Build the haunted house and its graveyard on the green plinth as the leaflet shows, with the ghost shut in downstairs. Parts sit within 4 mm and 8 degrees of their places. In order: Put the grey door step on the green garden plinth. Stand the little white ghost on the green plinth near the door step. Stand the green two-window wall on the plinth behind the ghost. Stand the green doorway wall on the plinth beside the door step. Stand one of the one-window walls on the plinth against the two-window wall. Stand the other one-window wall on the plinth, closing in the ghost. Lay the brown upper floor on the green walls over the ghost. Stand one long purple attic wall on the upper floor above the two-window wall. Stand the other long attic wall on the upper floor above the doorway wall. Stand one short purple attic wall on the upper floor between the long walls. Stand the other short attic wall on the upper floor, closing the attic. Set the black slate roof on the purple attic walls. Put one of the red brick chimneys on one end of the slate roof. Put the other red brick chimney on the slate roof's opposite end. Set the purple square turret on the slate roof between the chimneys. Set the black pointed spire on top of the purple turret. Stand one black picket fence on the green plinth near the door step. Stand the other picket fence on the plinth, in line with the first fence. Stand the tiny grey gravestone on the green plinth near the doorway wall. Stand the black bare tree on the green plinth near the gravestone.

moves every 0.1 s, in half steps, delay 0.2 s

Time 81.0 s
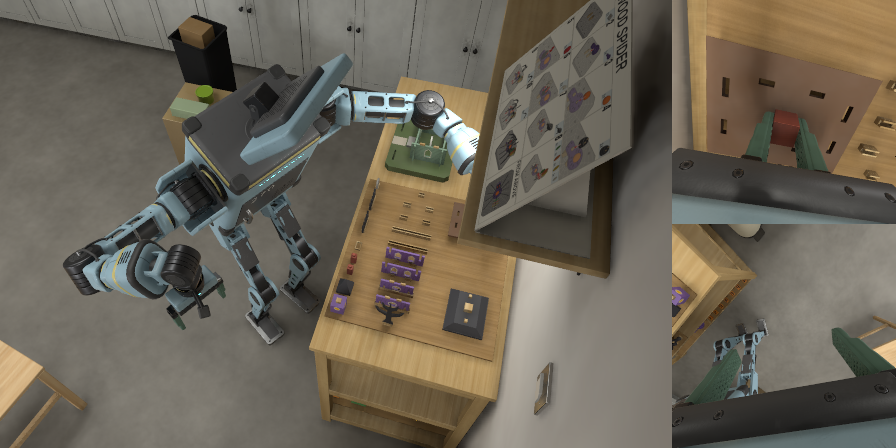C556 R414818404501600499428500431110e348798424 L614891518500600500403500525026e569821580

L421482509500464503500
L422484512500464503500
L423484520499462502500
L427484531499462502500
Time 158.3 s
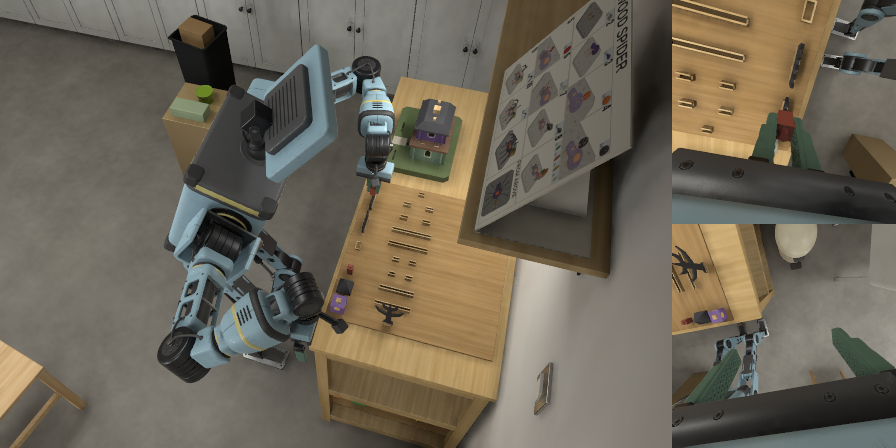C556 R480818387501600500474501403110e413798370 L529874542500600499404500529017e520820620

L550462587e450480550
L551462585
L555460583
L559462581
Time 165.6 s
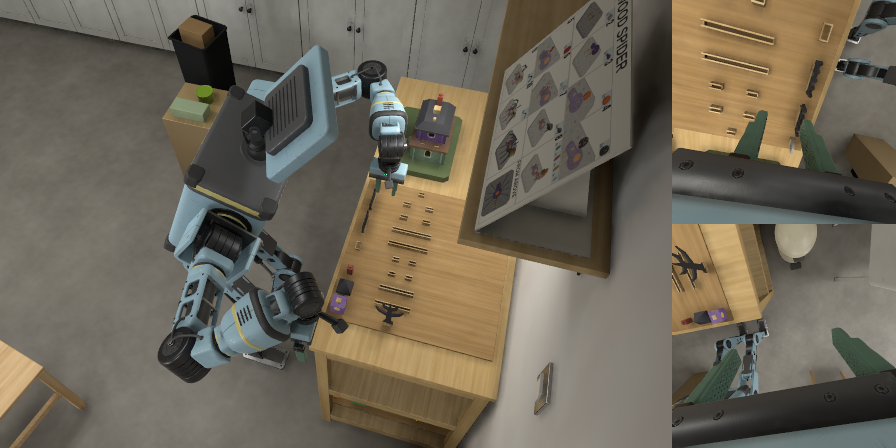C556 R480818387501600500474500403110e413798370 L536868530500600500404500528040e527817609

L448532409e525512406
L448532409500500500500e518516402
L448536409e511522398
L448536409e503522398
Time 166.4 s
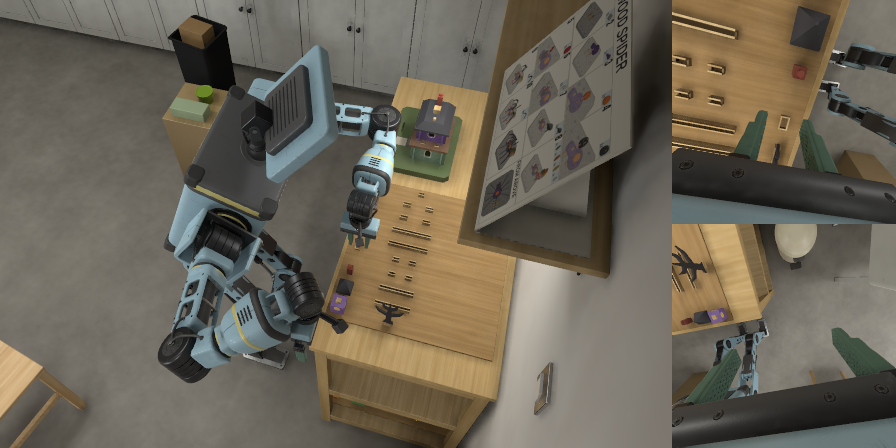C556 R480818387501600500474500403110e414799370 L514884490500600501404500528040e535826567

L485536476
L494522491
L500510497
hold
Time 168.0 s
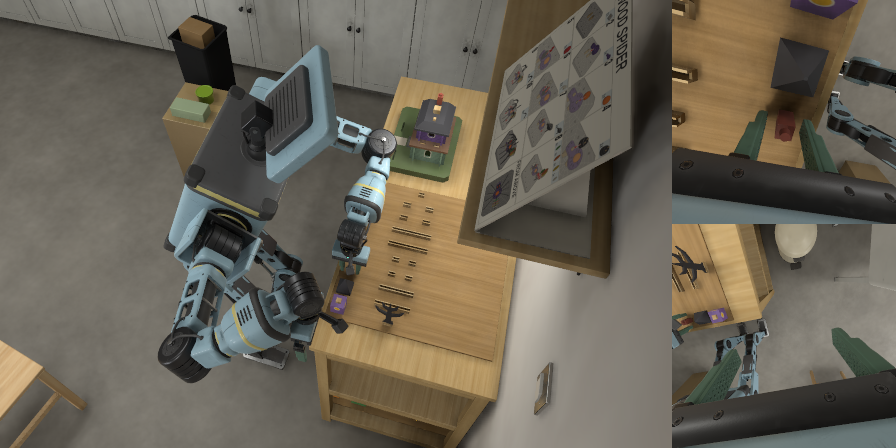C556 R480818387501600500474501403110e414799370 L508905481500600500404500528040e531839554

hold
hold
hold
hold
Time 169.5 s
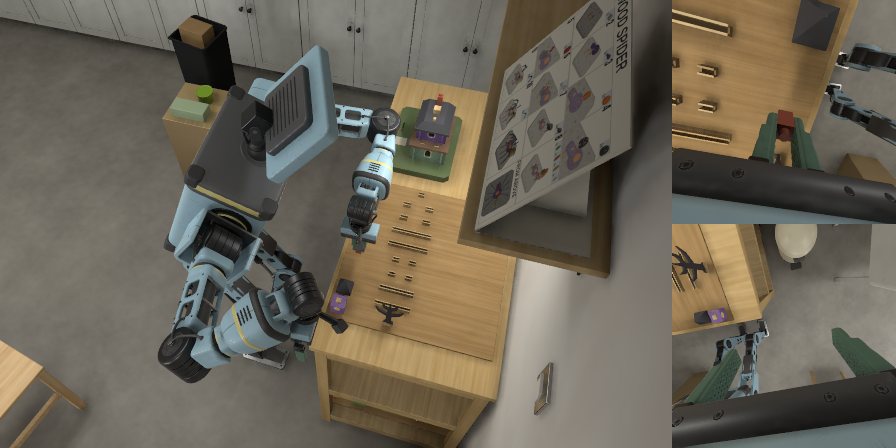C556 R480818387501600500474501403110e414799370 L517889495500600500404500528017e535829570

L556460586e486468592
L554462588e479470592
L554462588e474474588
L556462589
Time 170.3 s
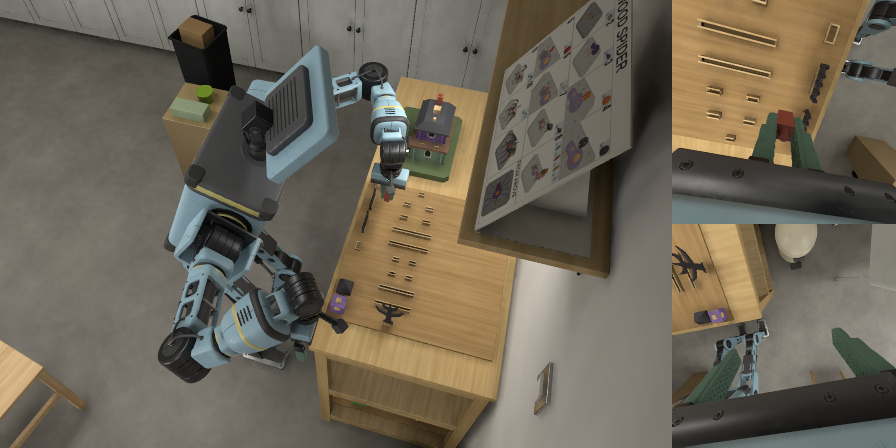C556 R480818387501600500474501403110e414799370 L541871534500600500404500528017e526818610

L556462589e465484551
L557462587e467484545
L556462586501500498500e471486536
L556460586e473486530
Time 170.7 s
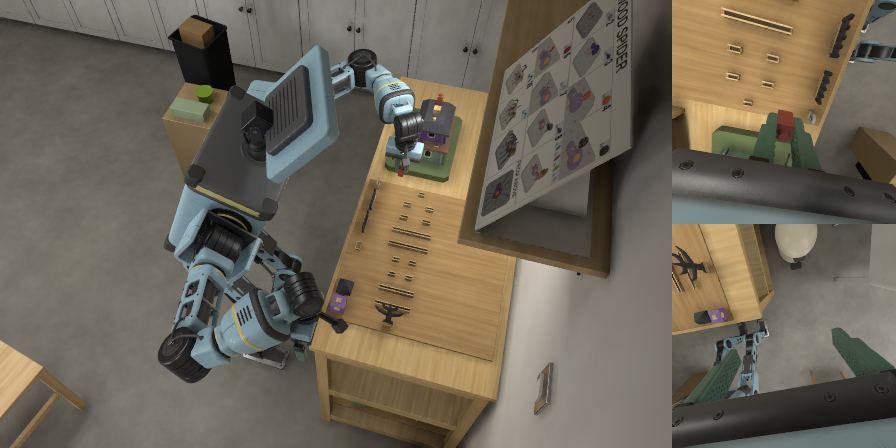C556 R480818387501600500474501403110e414799370 L553862553499600500404500528017e519815622

L556460589
L556462589
L556466589
L557464587
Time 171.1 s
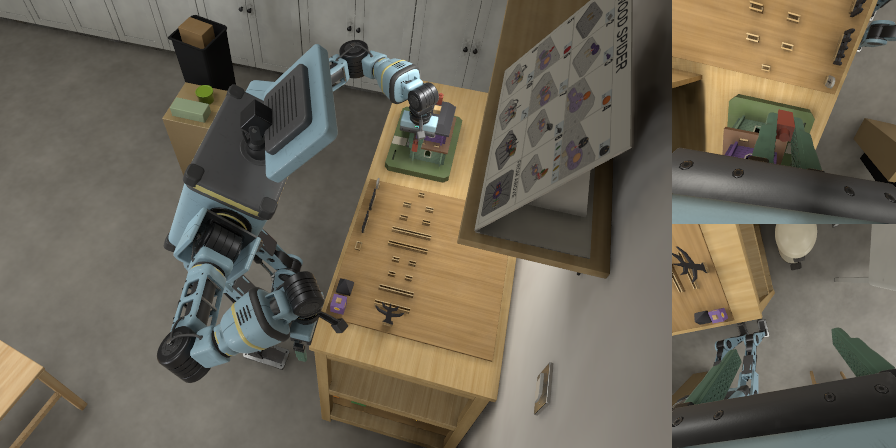C556 R480818387502600500474501403110e413798370 L564853572500600499404500529017e513812629

L556470586
L550480574
L540494560
L527508537
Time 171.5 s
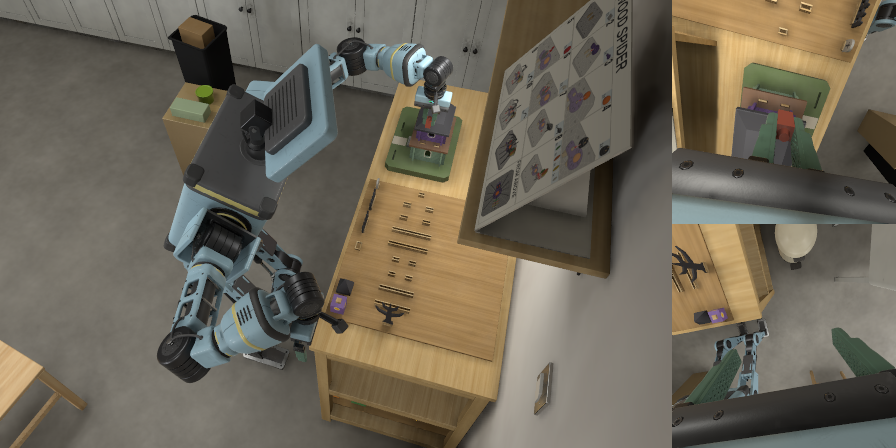C556 R480818387501600500474501403110e413798370 L576846592499600499404499528017e512811630

L513518520
L505514506
hold
hold
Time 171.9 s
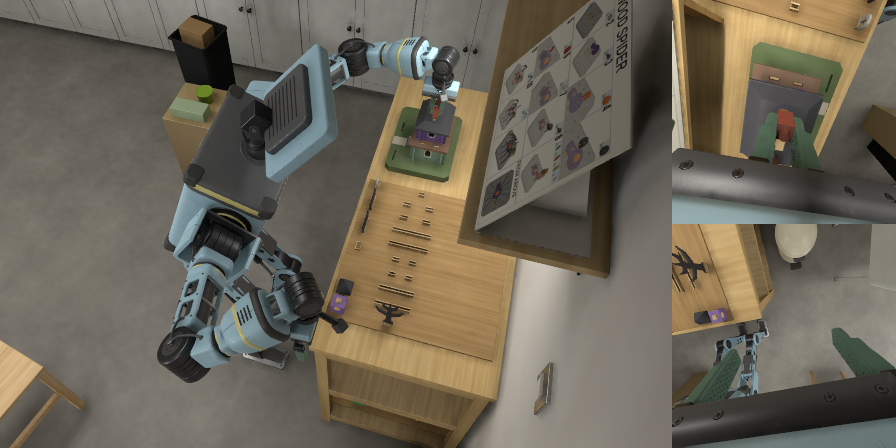C556 R480818387501600500474501403110e413798370 L582847601499600499404499528017e513811629

L499506502
L499510502501500498500
L499514502
L500514500
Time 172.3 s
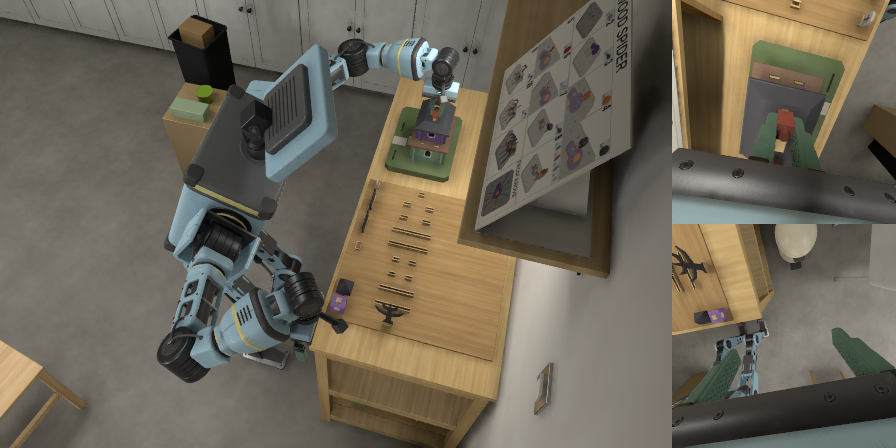C556 R480818387501600500474501403110e413798370 L582849601500600500404500528017e512812629

L500514500
L500514500e498496503
L500514500
L500512500
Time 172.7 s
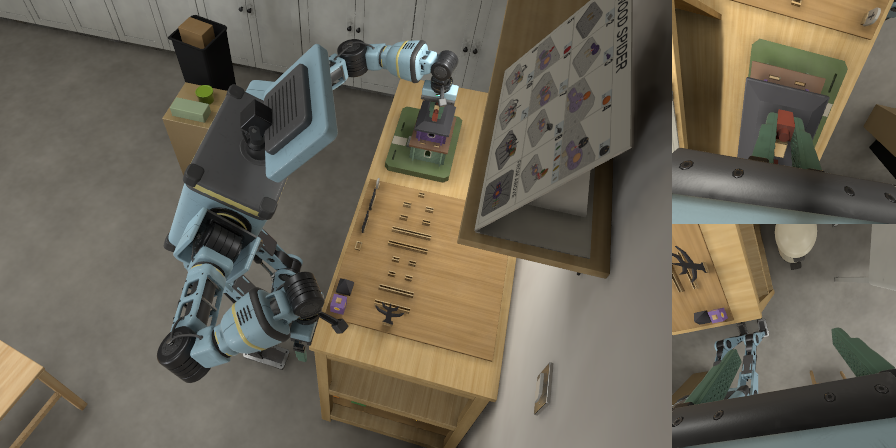C556 R480818387501600500474501403110e413798370 L582852601500600500404500528017e512813630

hold
hold
L502508501
L502506501
hold
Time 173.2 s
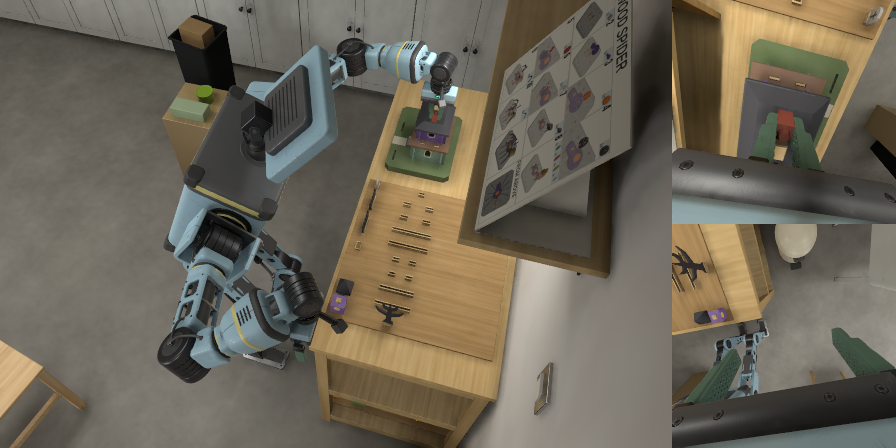C556 R480818387501600500474501403110e414799370 L582853601501600500404501528017e512812630

hold
L502500501
hold
hold
hold
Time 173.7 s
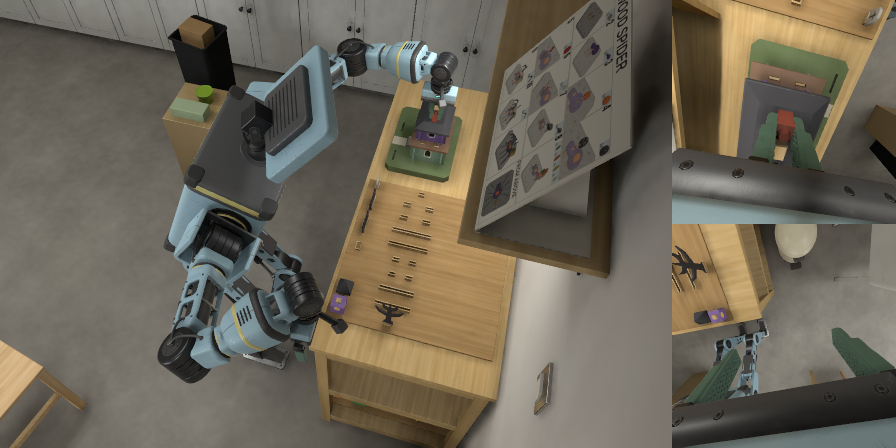C556 R480818387501600500474501403110e414799370 L582853601500600500404500528017e512812630

L500502500500500500523
hold
hold
hold
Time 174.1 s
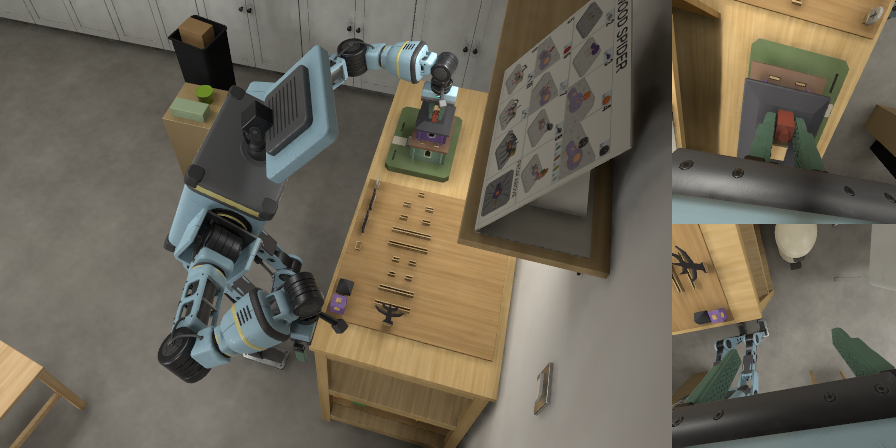C556 R480818387501600500474501403110e414799370 L582853602500600500404500528029e512812630

hold
L500492500
L500480500
L500462500
L498448499
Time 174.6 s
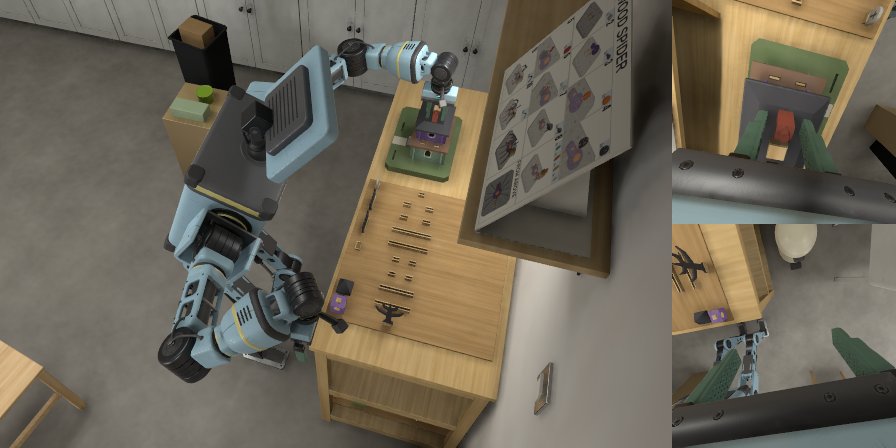C556 R480818387501600500474501403110e414799370 L582852602500600500404500528040e512812630

L494446491
L488456479
L478472459
L466490438
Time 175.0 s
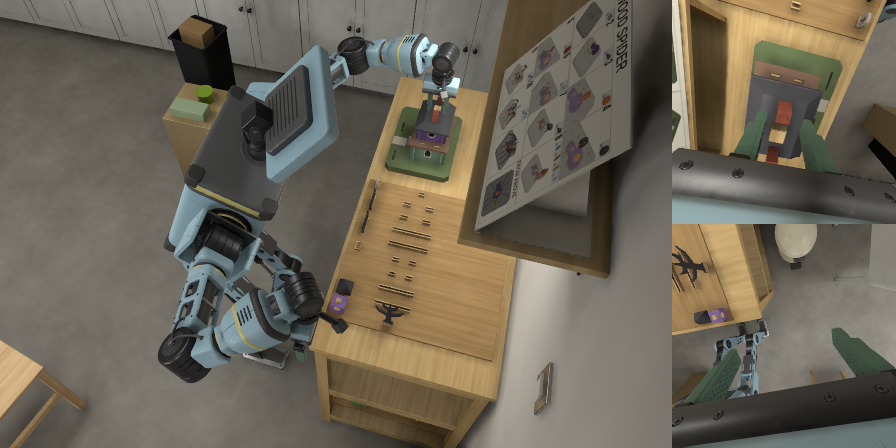C556 R480818387501600500474501403110e414799370 L582842601500600500404500528040e513809629

L455506419e500500500
L450516410e502498497
L448524406499500502500e510504490
L446528405e512506487
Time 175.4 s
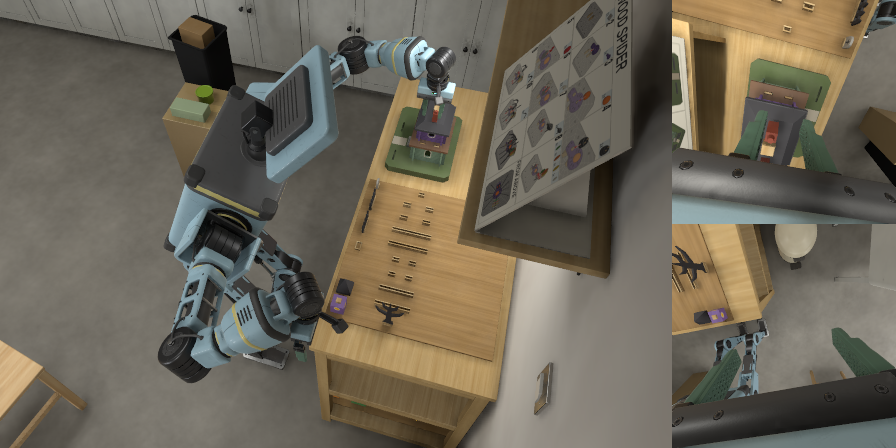C556 R480818387501600500474501403110e414799370 L575839588501600500404500528040e513808628

L445532407e517504480
L448528406499500502525
L448534406
L448532406
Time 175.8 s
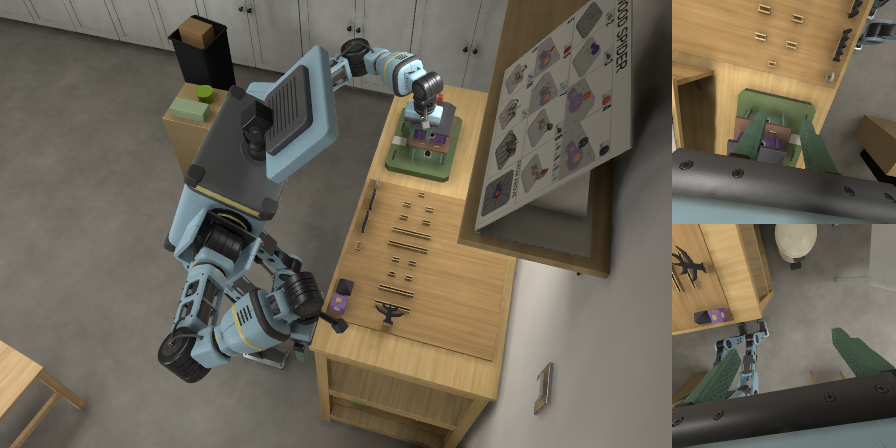C556 R480818387501600500474501403110e413798370 L564845568501600501404501528040e515809625

L448530406
L446530408e531502451
L446530408e532498444
L448528409
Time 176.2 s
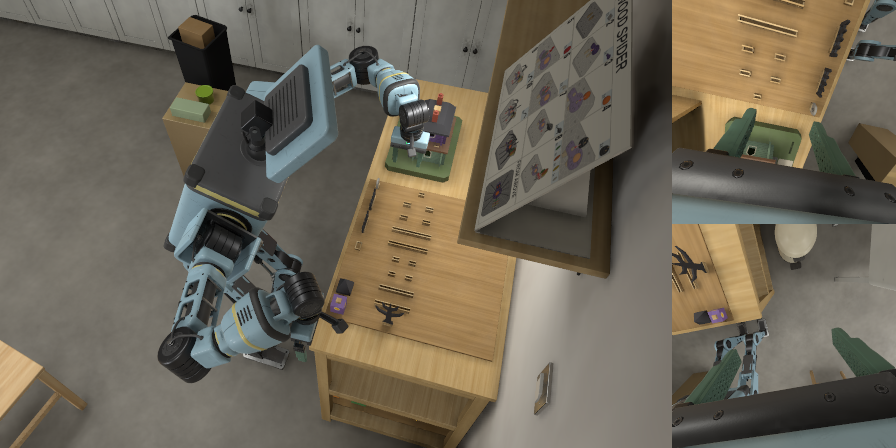C556 R480818387501600500474500403110e413798370 L553852547500600501404500528065e522811617

L449528407
L448532406
L449530407e526508417
L449530407e522506417
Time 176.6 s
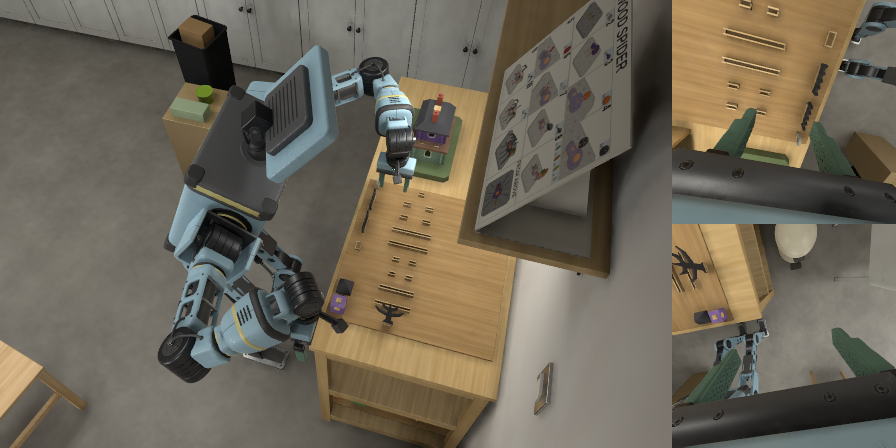C556 R480818387501600500474500403110e414799370 L541858527500600501404500528065e529811603

L449530407499500502500e518510409
L448530409e513514405
L448528406e506512405
L449530407e500514403
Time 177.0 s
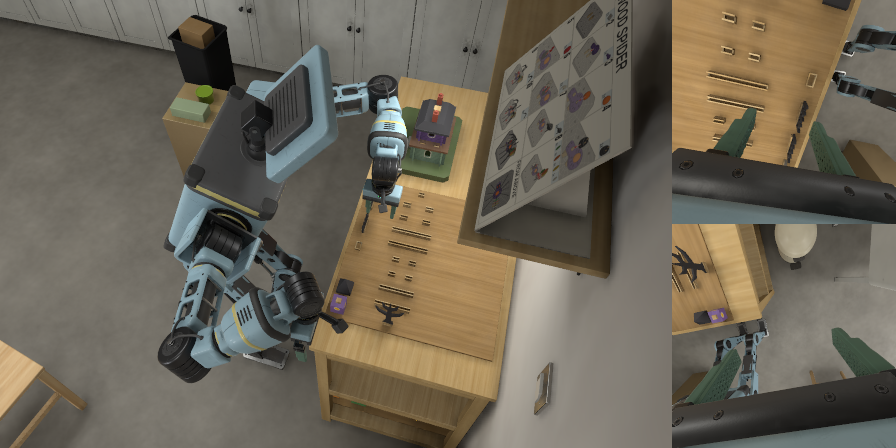C556 R480818387501600500474500403110e414799370 L530865506500600501404500528065e534813583

L449530407e492516400
L448532409e487518400
L449528407e480514403
L449532407
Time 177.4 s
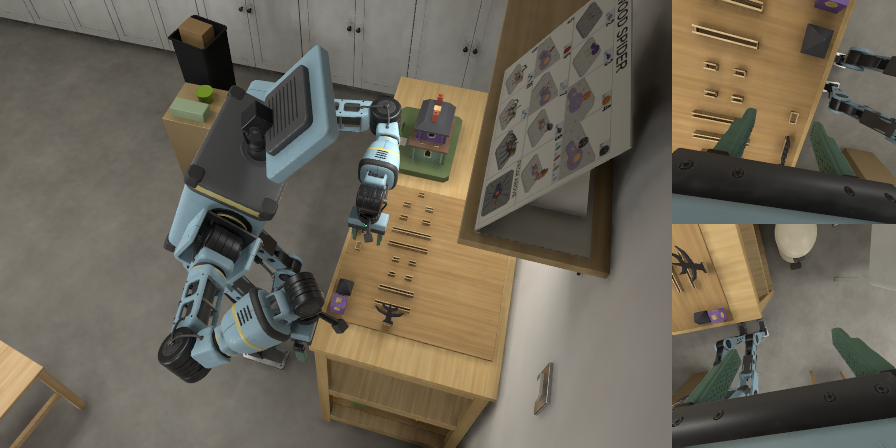C556 R480818387501600500474500403110e414799370 L519872486500600501404499528065e535817562

L449532407
L450536410
L454540418
L462542430
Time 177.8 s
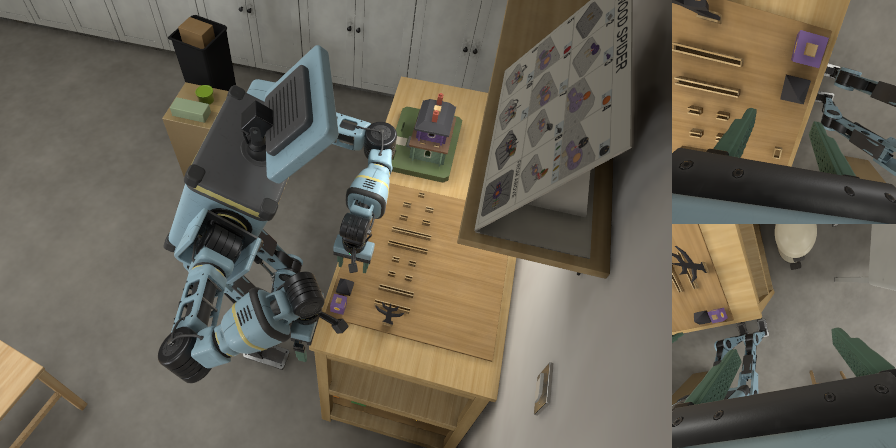C556 R480818387501600500474500403110e414799370 L508879466500600501404500528065e529820540

L474542451498498499500e469518455
L486536475
L496522492
L501508498
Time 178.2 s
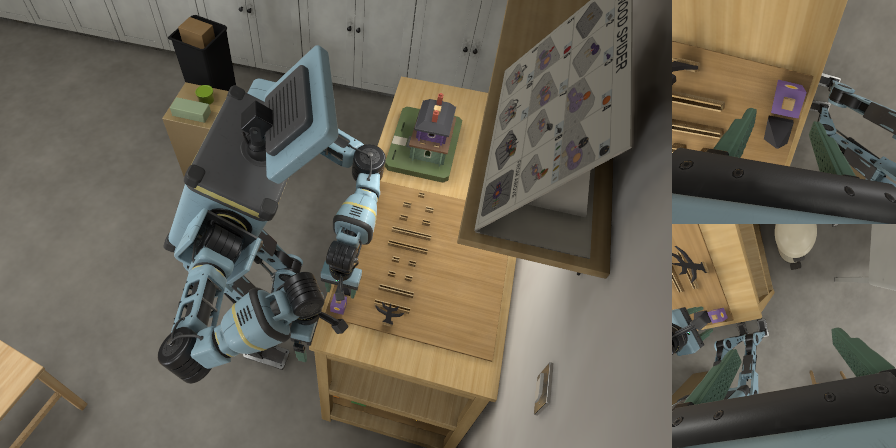C556 R480818387501600500474500403110e414799370 L499888451500600501404500528065e520826525

hold
hold
L499510502
L497520500500502500500
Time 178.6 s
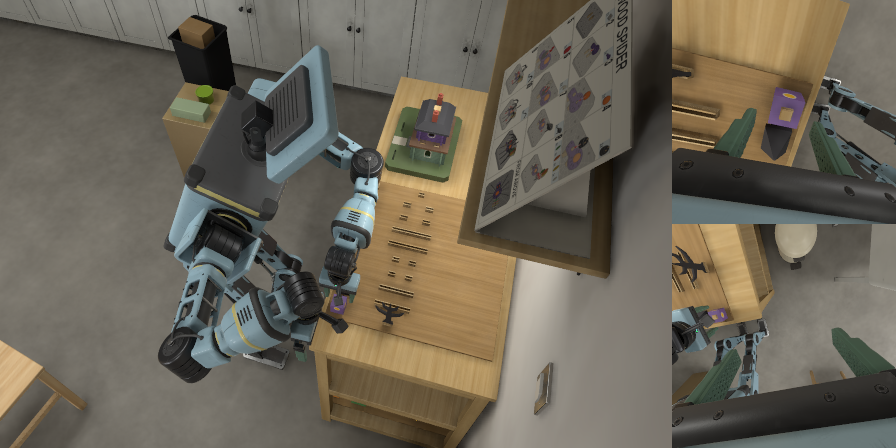C556 R480818387501600500474501403110e414799370 L499890449500600500404500527065e519827524

L497530500
L497536500
L497540500
L500538500
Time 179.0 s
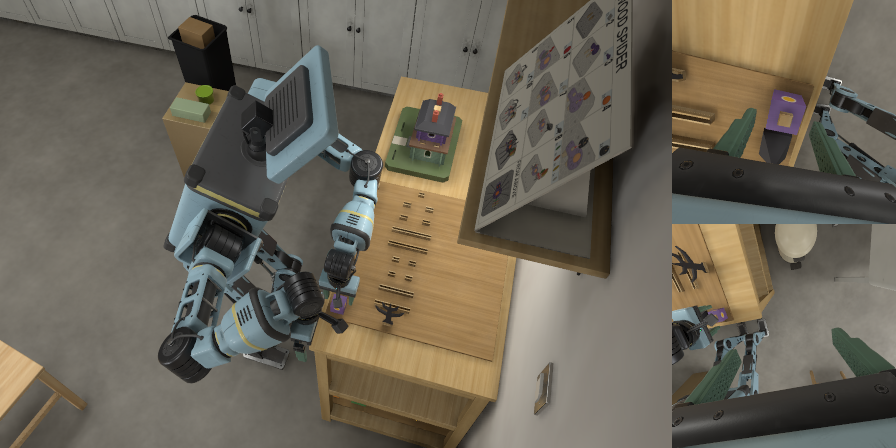C556 R480818387501600500474501403110e414799370 L499895450500600500404500528065e519829523

L500532500
L500522500
L500512500
L500504500
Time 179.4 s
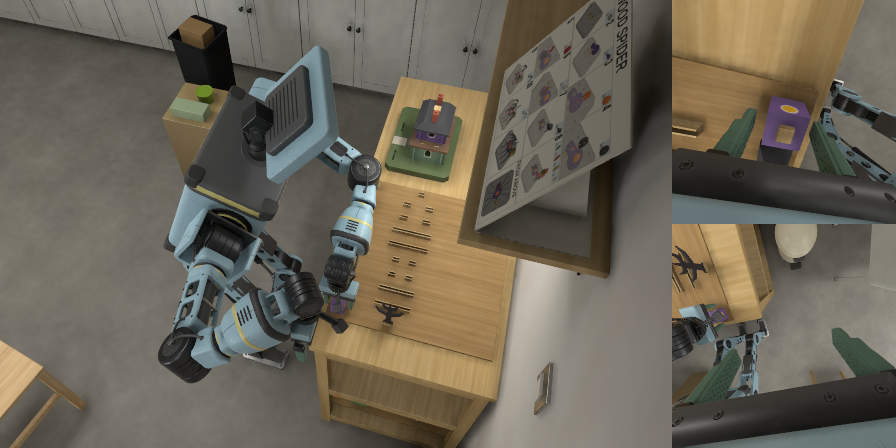C556 R480818387501600500474501403110e414799370 L498903450500600500404500528065e518834523

hold
L500500500500500500460
L500500500500500500460
L500500500500500500460
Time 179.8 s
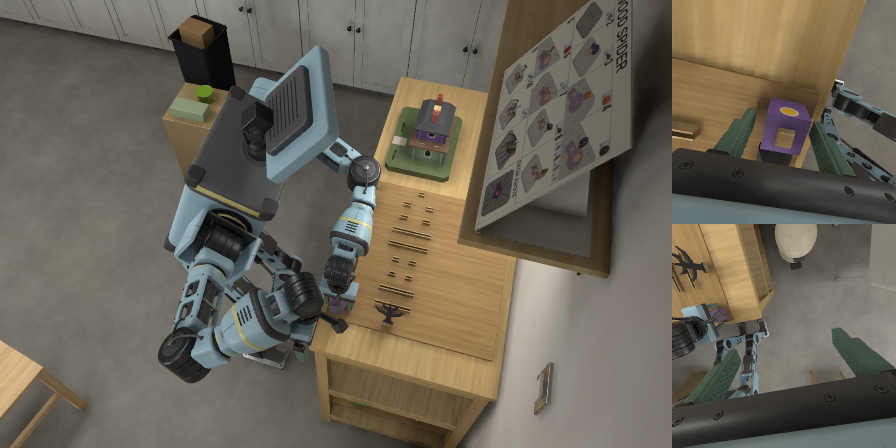C556 R480818387501600500474501403110e414799370 L498904450500600500404500528063e517835523

L500500500500500500460
L500500500500500500490
L500500500500500500490
L500500500500500500490
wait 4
L500484500
L500464503e506474502
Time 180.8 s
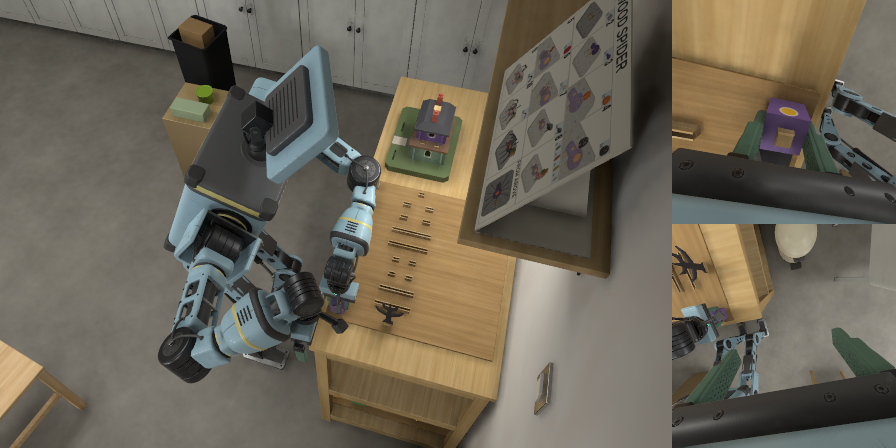C556 R480818387501600500474501403110e414799370 L498904450500600500404500528041e517835523

L507440510e514460511
L513424520e522456521
L521418538e533456539
L530420557e540454557
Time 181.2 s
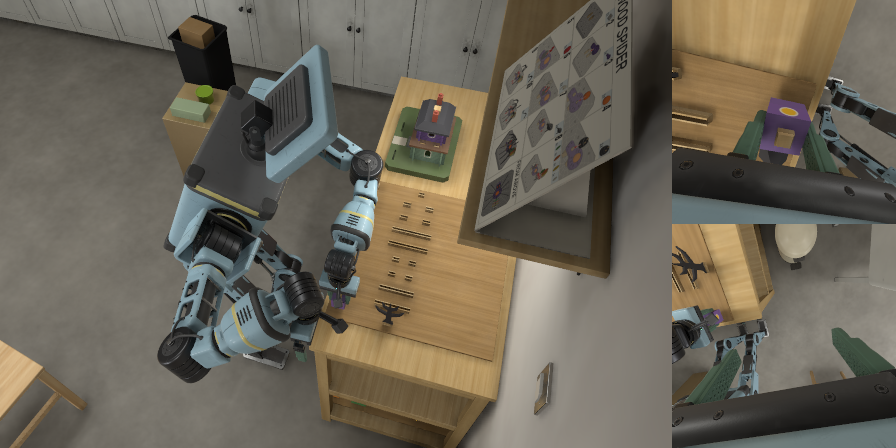C556 R480818387501600500474501403110e413798370 L499894451501600500404500528041e519830524

L539430571
L545440581
L549454589
L551462593
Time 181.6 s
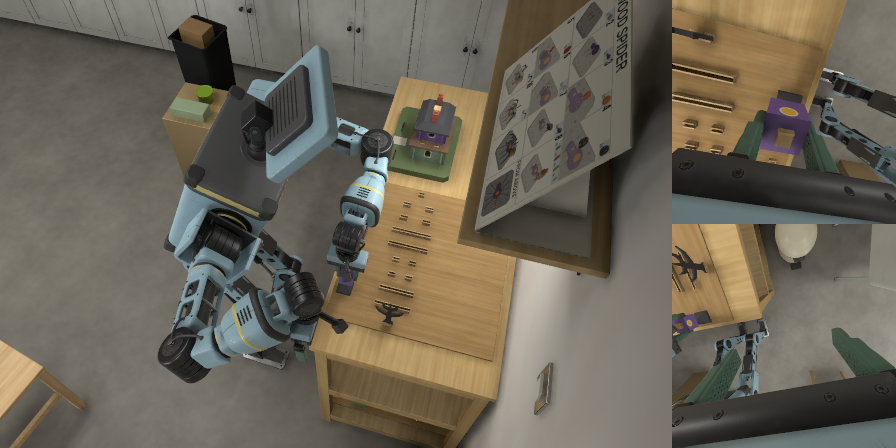C556 R480818387501600500474501403110e414799370 L506878464501600500404501528041e527821536

L550466594e525478598
L550468594e517476598
L551468593
L551468593
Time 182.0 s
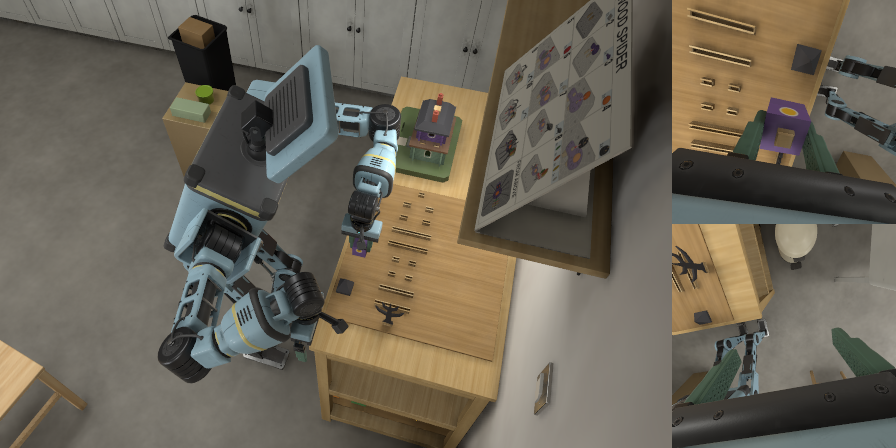C556 R480818387501600500474501403110e413799370 L517869484500600500404501528041e534816557

L551468593
L551470595
L551468593e485486594
L551468593e479484592
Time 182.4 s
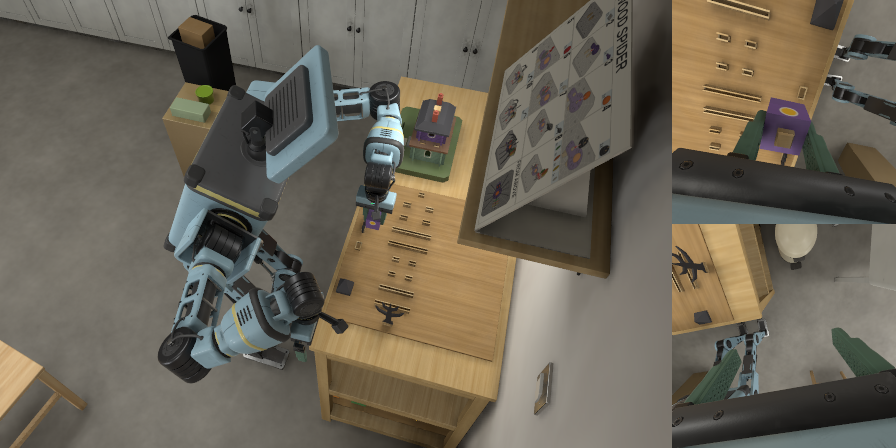C556 R480818387501600500474501403110e414799370 L528862504500600500404500528041e535813579

L551468593501500498500e474488588
L551468593e471492583
L551468593e468494576
L552468591e467494568
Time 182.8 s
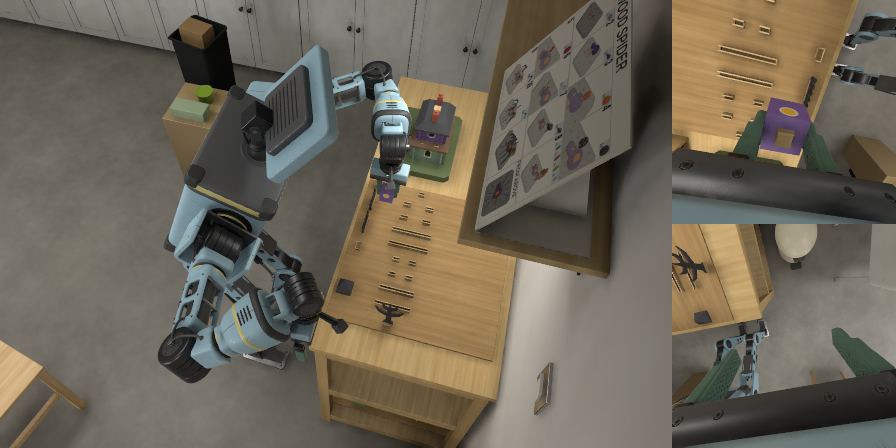C556 R480818387501600500474501403110e414799370 L539855525500600500404500529041e530810599

L552468591e466494562
L551470593e467494555
L551470593e466498552
L552466591e470494540
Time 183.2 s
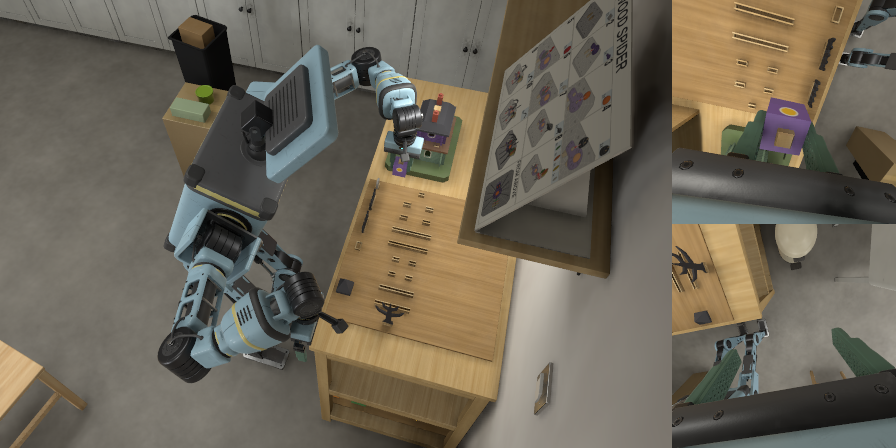C556 R480818387501600500474501403110e413799370 L550848545500600500404500529041e523809615

L552468591
L551468593
L551470593
L552466594
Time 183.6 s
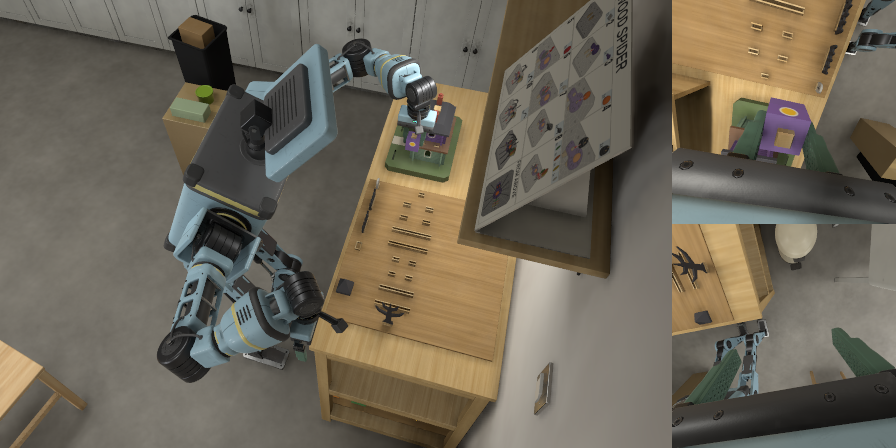C556 R480818387501600500474501403110e413798370 L561841566500600500404500529041e516808624

L552468594
L552470591e492486507
L552476594
L552486594
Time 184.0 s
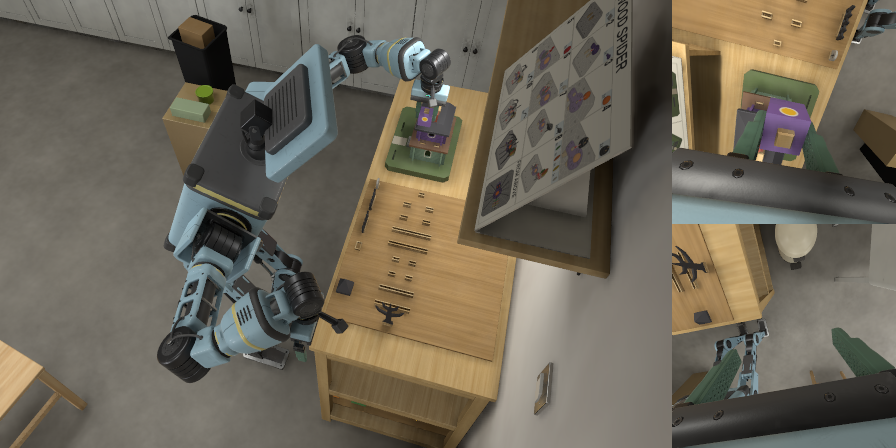C556 R480818387501600500474501403110e413798370 L572834586499600499404499529041e513807628

L548502583
L540522570
L530542550
L521552533
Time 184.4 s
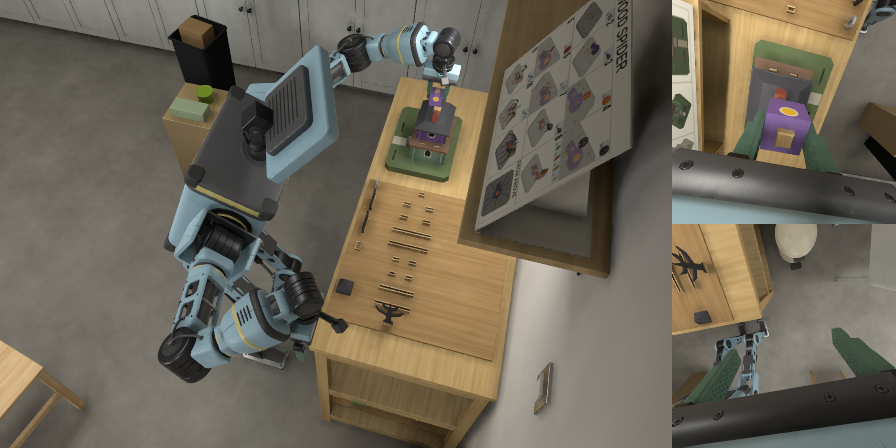C556 R480818387501600500474501403110e414799370 L582833605499600499404499528041e513806628

L510550517
L504538505501500498500
L500522500
hold
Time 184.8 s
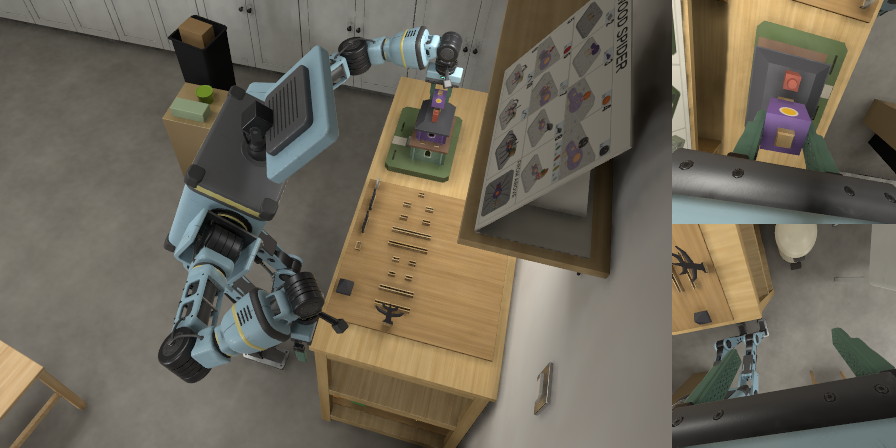C556 R480818387501600500474501403110e414799370 L585843612499600500404499528041e513809628

L501500498
hold
hold
L500506500
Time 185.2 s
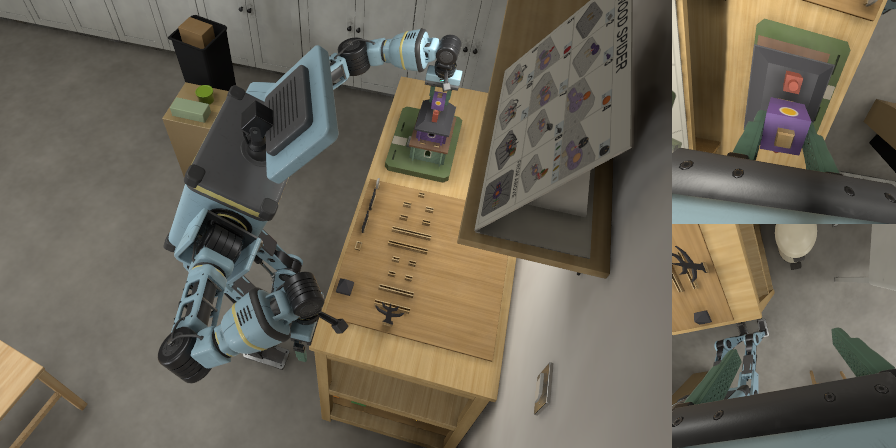C556 R480818387501600500474501403110e414799370 L585845612500600500404500528041e513810629

L501510498e503496500
L501514498499500502500
L500512497
L498514499
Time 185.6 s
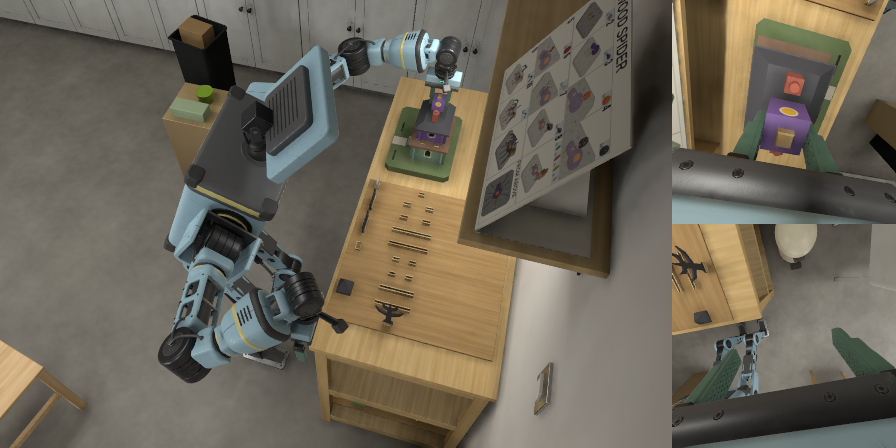C556 R480818387501600500474501403110e414799370 L586846612500600500404500528041e513810629

L499514502
L499522502
L500528503
L500532503
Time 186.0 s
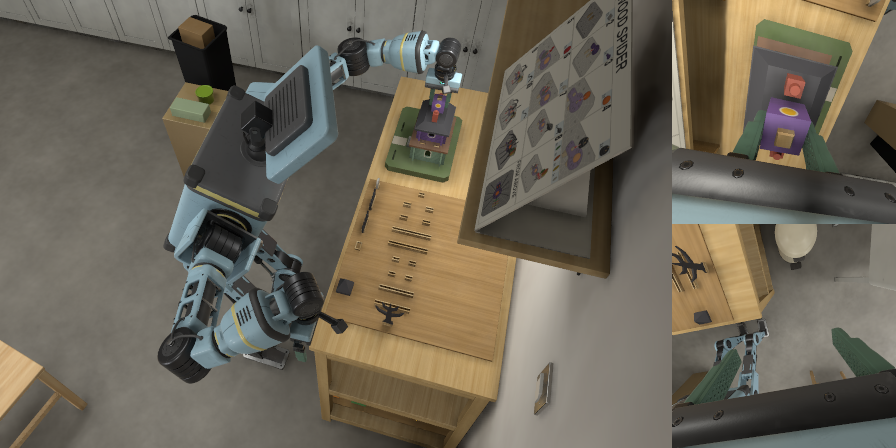C556 R480818387501600500474501403110e414799370 L586848611500600500404500528042e513811629

L502520501
L500508500
hold
L500502500
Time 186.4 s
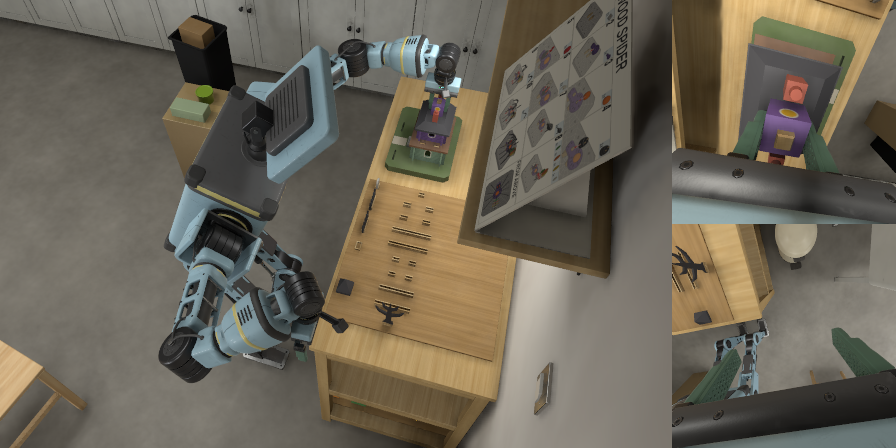C556 R480818387501600500474501403110e414799370 L586853612499600500404499528041e512813630

L500500500
hold
hold
L500500500500500500522
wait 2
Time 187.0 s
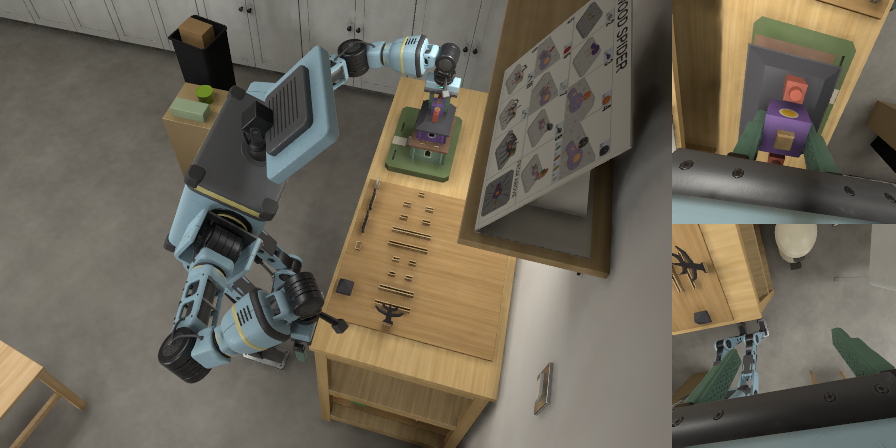C556 R480818387501600500474501403110e414799370 L586853612499600500404499528041e512813630

hold
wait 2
L500492500
L500480500
L500462500
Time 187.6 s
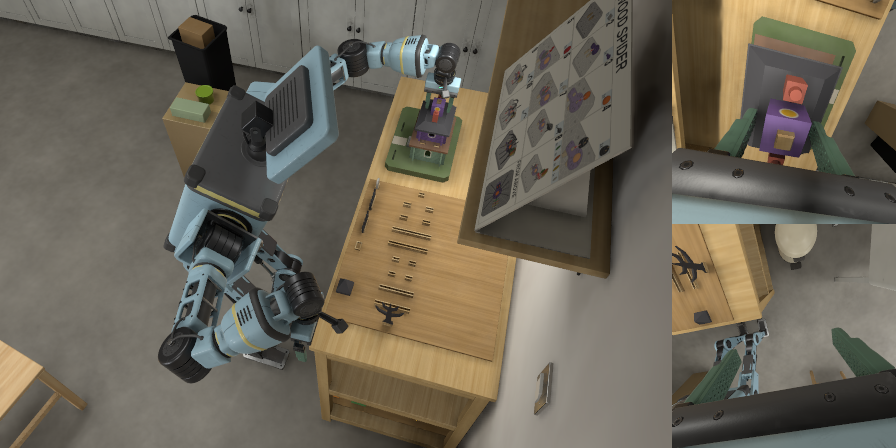C556 R480818387501600500474501403110e414799370 L586853612499600500404499528063e512813630

L500448500
L499442494
L494448488
L483464472
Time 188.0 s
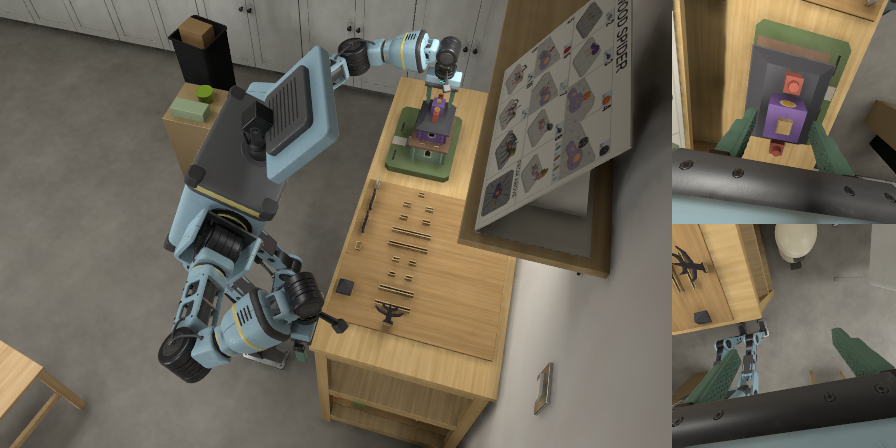C556 R480818387501600500474501403110e414799370 L585845612499600499404500528063e513810629

L471482451e492490507
L461498431
L454510418
L448524412
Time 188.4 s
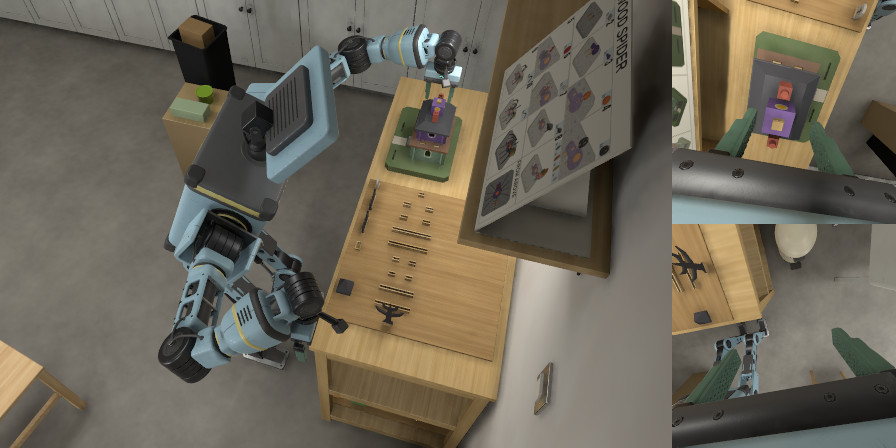C556 R480818387501600500474501403110e414799370 L582837605499600500404500529063e513807628

L446528408
L446530408e505508496
L446532408e509504492
L446532408e512502487
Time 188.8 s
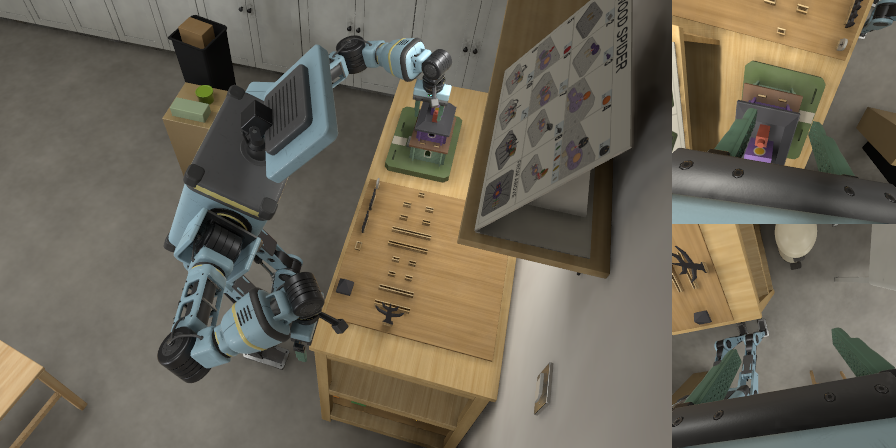C556 R480818387501600500474501403110e413798370 L572841587500600500404500528063e512809630

L446530408
L447532411499500502506
L448532409
L448532409
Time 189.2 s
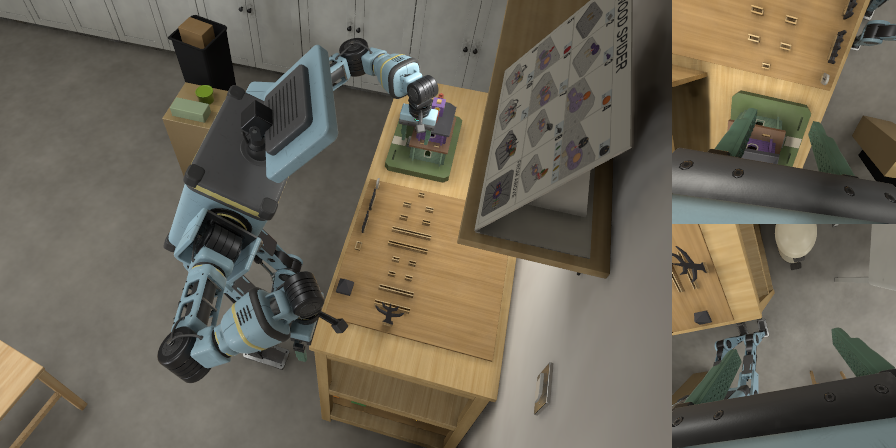C556 R480818387501600500474501403110e413798370 L560847567500600501404500528063e514810627

L447532411e533502452
L447532411499502502500e534502448
L448530412e535504439
L448530412e536508432
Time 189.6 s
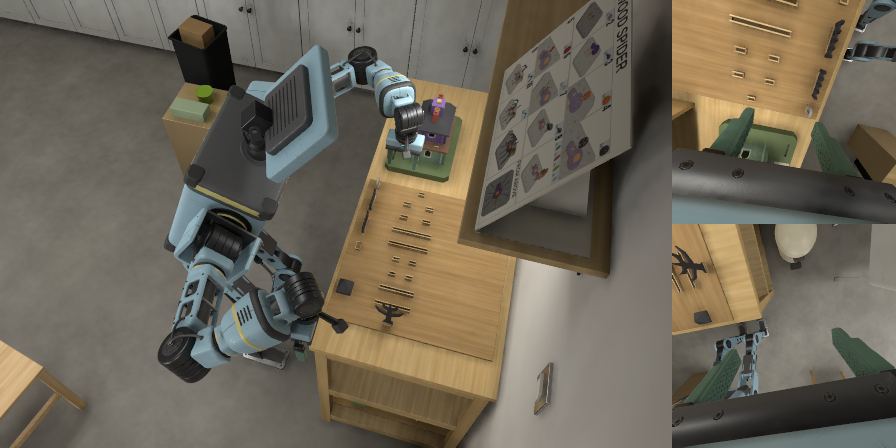C556 R480818387501600500474500403110e413799370 L549855547500600501404500528069e521812618

L450530410e534508428
L448532409e531510421
L447532411e528510416
L448532412
